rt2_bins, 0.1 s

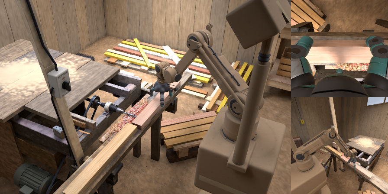R 574 -269 780, 1 0 -100, 50 86 0, 122, tips 0 -72 120, 62 36 119, -62 36 119. Camera -118 1172 1903, 40 -71 -57, -87 -49 0

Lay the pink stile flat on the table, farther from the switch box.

0 128 128 121 128 128 128 43 128 131 128 125 127 128 130 127 128
